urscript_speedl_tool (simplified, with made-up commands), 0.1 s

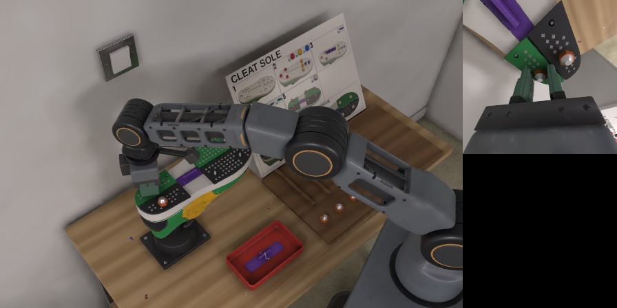R -186 890 662, 0 100 0, 19 0 -98, 27. Camera 1118, -1 77 64, 100 1 0

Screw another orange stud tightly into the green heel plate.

speedl(in_tool([0.007, 0.005, -0.001, -0.01, 0.01, -2.13]), a=5)
rq_move(182)
